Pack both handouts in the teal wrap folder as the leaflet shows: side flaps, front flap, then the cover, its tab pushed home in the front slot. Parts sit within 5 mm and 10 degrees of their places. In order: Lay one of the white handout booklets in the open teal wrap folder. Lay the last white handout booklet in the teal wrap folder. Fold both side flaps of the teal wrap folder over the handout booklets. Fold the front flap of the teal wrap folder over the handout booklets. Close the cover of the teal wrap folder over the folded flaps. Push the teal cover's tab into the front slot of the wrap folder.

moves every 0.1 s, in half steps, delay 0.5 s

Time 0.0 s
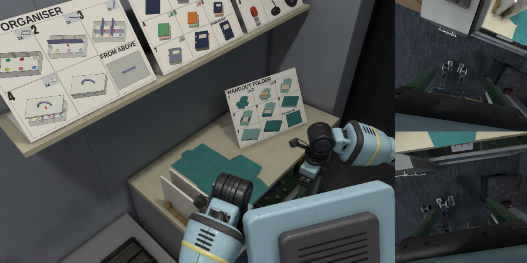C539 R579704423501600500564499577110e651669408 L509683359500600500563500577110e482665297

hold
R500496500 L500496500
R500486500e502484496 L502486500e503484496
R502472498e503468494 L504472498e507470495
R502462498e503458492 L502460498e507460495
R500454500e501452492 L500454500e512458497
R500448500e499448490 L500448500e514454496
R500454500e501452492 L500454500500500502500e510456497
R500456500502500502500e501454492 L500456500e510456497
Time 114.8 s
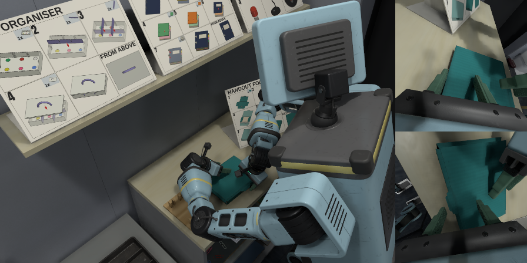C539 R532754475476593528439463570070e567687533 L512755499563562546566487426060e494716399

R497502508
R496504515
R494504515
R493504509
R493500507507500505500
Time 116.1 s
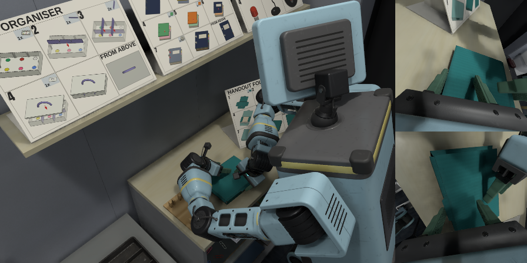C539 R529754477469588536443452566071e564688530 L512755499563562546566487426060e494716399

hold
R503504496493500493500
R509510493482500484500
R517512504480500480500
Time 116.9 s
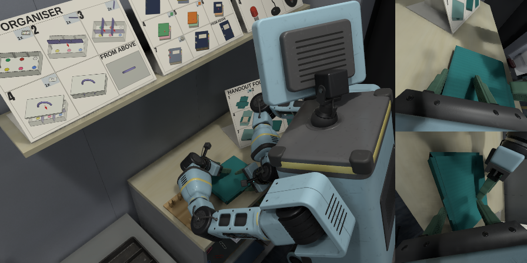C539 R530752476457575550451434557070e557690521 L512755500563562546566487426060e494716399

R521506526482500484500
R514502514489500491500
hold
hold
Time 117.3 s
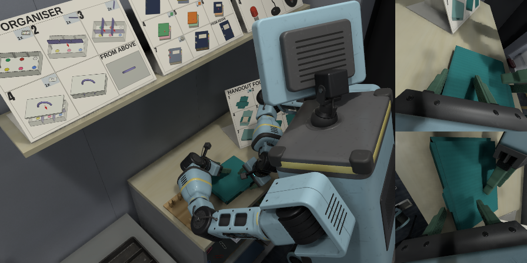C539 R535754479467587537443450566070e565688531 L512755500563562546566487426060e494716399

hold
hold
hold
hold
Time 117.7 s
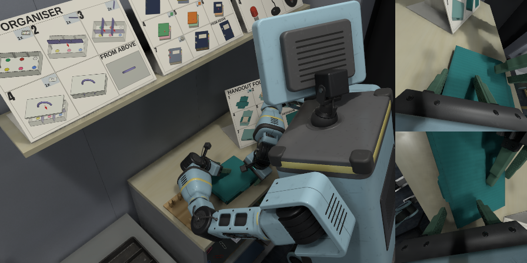C539 R539755483475593528440463570070e574686539 L512755500563562546566487426060e494716399

R495500507 L502510496
R489500511 L502502496498502504500
R490500513e503488506 L502500496
R493500509 L503498496
R493500509 L505500493
R493500509 L507502493
R495500507 L503504496
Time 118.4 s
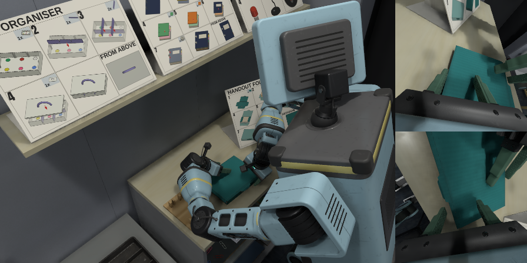C539 R538755484475593528440462570070e574686539 L512755499563563546566487426060e494716399

L502508498
hold
hold
hold
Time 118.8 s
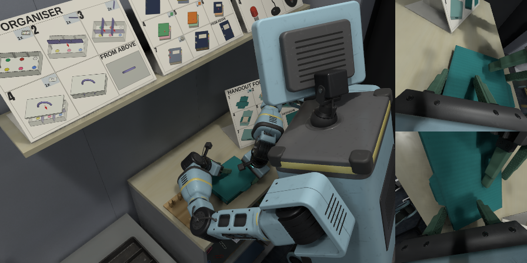C539 R536755486476593528439463570071e575684540 L513755498563564545566488426060e494717398

R502498498
R507492489
R504482483
R498474482
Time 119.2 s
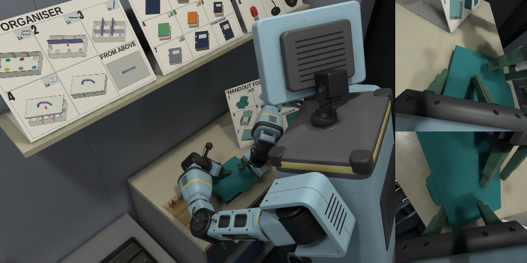C539 R536755486476593528439463570071e575684540 L513755498562564545566488426060e494717398

R490480483
R486492484
R484500484
R484500484
R491500491
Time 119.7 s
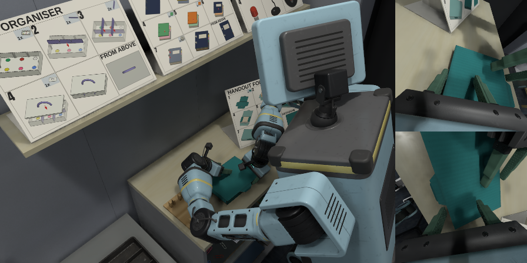C539 R537753484476593528440463570070e574684539 L513755498563563545566488426060e494717398

hold
R500500500
hold
hold
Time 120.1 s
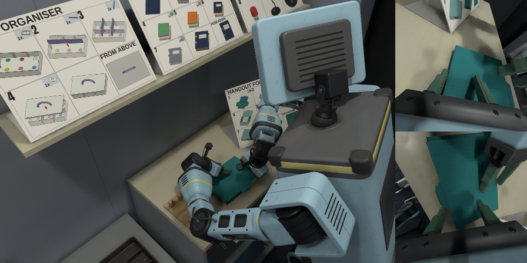C539 R534750481475593528440462570070e570683537 L513755498563563545566488426060e494717398

R484504488500498500500
R473510479
R480514484
R493518495e493504493
R500518500
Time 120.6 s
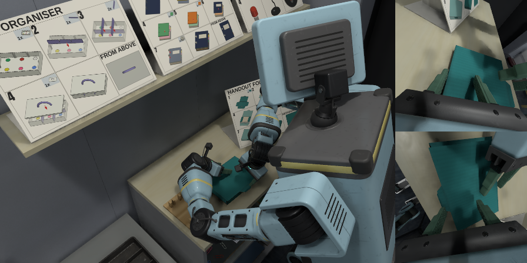C539 R533750479475593528440462570070e568683536 L513755498563563545566488426060e494717398

R498514500
R498512502
R497510504
R497508506500500500500
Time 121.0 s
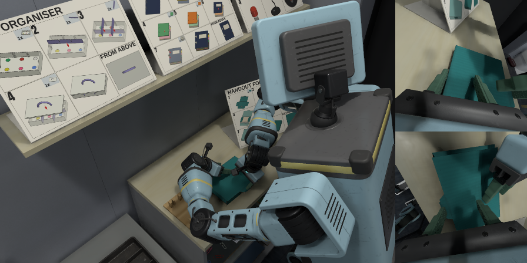C539 R529753476475593528439462570070e565685533 L513755498563563545566488426060e494717398

R497504506
R497502506 L502506498
R495500505 L504506498
R495500507
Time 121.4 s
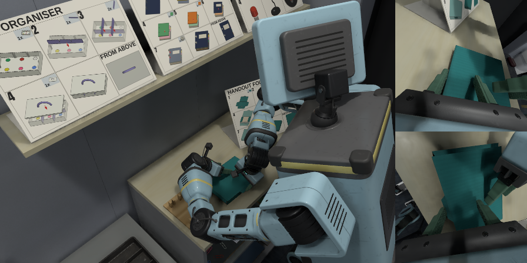C539 R529755477475593528439463570070e565686532 L513755498563563545566488426060e494717398

R495500507 L503506496
R495500507
R493502507
R493502509
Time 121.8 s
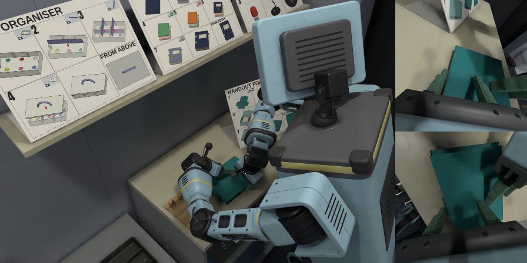C539 R528756477476593528439463570071e566686533 L513755498563563545566488426060e494717398

hold
R493502509
hold
hold
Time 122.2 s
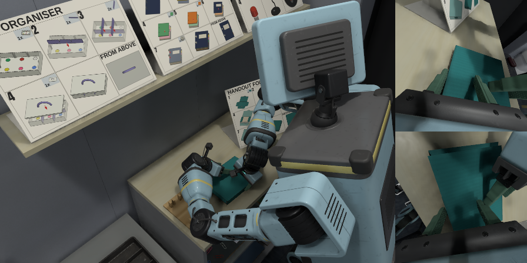C539 R528756478476593527438463570071e566686533 L513755498562563546566488426061e494717397

R493502509
hold
hold
R500500502
R507498495
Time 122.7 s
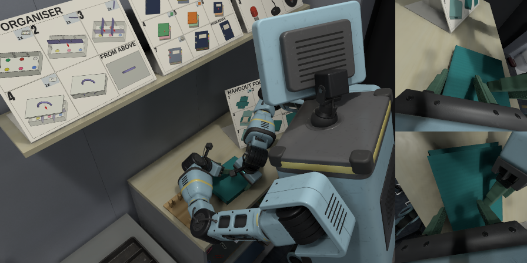C539 R528756478476593527438464570072e566685533 L513755498562563546566488426061e494717397

R516494496 L502506498
R524490501 L500504500
R527488505 L498502502
R525488507 L497500504
R521488510 L497496504
R518490512 L497492504
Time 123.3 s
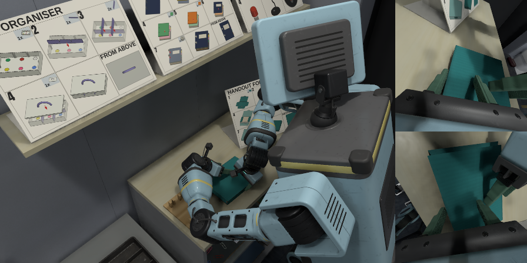C539 R529756477476593528439463570070e566686533 L513755498563563545566488426060e494717397

R511494509
hold
hold
hold
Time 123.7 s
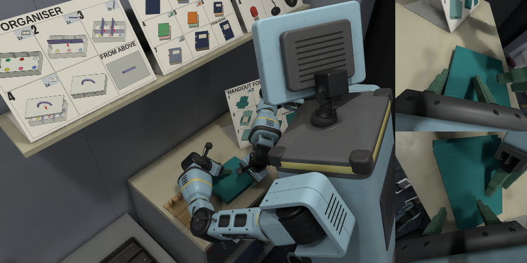C539 R534753478475593528439463570070e568685535 L513755498563564545566487426059e494717398

hold
R507492507495500495500 L485492490e486492488
R514484514491500491500 L471482477500498500500e479488476
R516482518487500490500 L462478472
R519486520487498490495 L466480472498498502500
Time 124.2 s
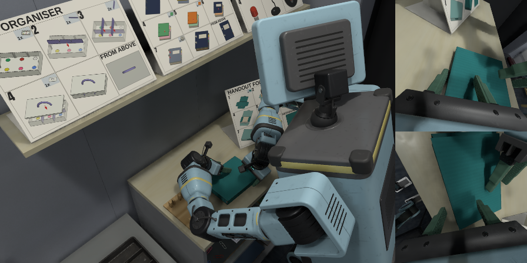C539 R536752480475593528439463570070e570684537 L513754499563564545566488426059e494716399

R516494532485498494500 L471492461492500513500
R513504543484498498495 L476502451485502524500
R512510551484500498500e579484541 L479508444481502528500
R512510551484500498500 L477510442481502528500
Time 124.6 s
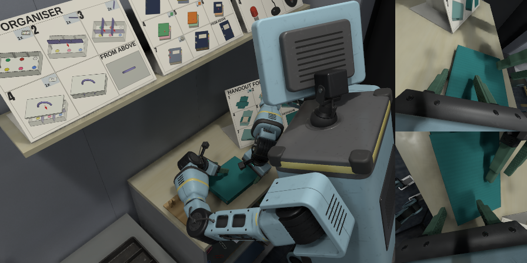C539 R538749482479595524437468571070e573683539 L509751496562564545566488426059e491715396

R512510551482498500500 L477510442481504528500
R512510551482498500500 L477508442479504529500
R512510551484498498500 L477506444480502531500
R512510551484498498500 L477506442480502531500e479470478
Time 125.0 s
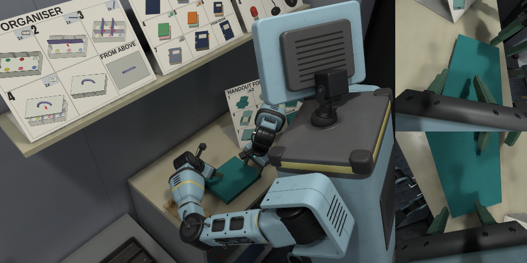C539 R542749489483598512435480573060e585679547 L502750487554574540568491427059e486712389

R512510551482498498500 L477506442481504528500
R512512547484500498500 L478508448481502526500
R503526524490500499500 L490524471488502516500
R492536501 L502534496495502507500
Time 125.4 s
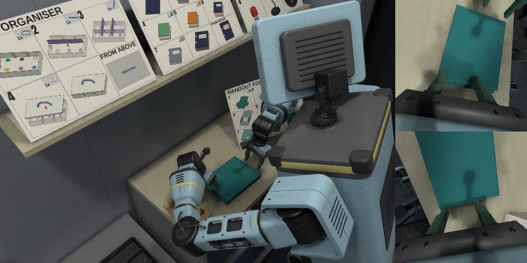C539 R544751500483599499435490575060e603677553 L497752474536589527568495427059e481707383

R491526495 L504528503
R496508497
hold
L504500500
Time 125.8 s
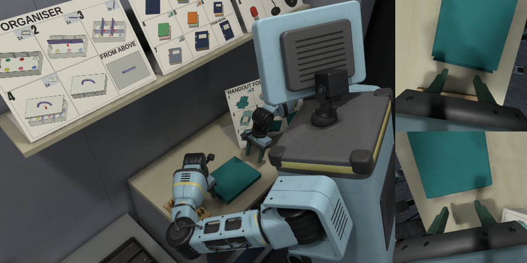C539 R547754510485598487434500575060e617675555 L492754463516598515568500426059e477702378

hold
hold
R491512491 L502506504
R482522484 L505512507500502500500
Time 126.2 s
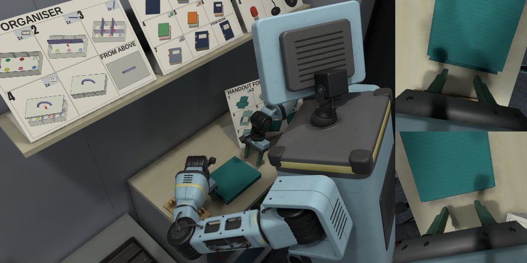C539 R545758510485598486434500575060e615678555 L493758463515598514567500426059e478703379

R484516484 L505510509
R489504489e482498498 L505502507
L507498505
L507498505
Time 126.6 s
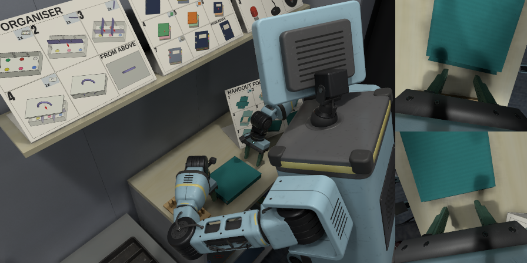C539 R545758509485598486434500575060e615678555 L493758463515598514567500426059e478703379

L507500507
L507500507
L507500507
L507498507
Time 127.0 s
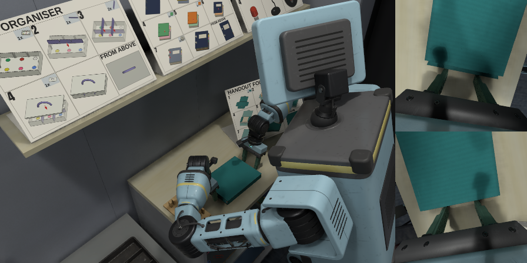C539 R542761507485598486434500575060e610679554 L494760465515598514566500425059e479704381

hold
L502500502
hold
hold
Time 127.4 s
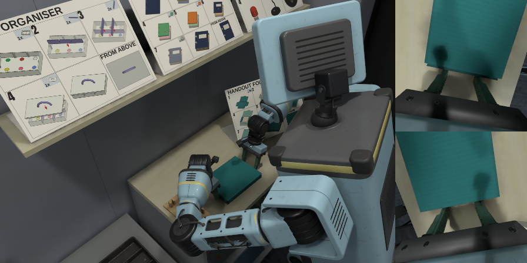C539 R542761507485598486434500575060e610679554 L496760466515598514567500425059e480704382

hold
R505494505 L493500495
R511484509 L488498487
R513476510 L486486486
R511470511 L489474489
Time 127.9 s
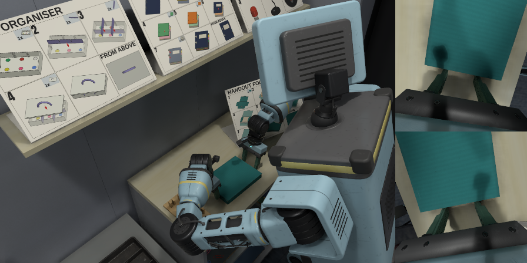C539 R542761507485598486434500575060e610679554 L496759467515598513567500425059e480704383

R509466511 L487466492
R509466509 L489466491
R507468507 L491466493
R504470503 L496470497
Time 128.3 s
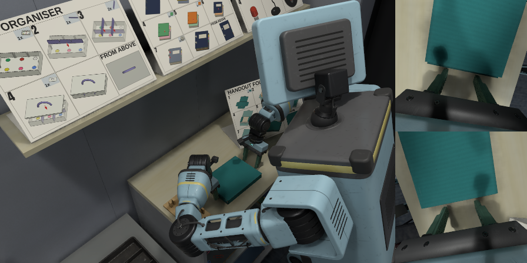C539 R544759508485598486434500575060e612678554 L495759465515598514566500425059e479704381

R502480502 L498480498
hold
L500500500
hold
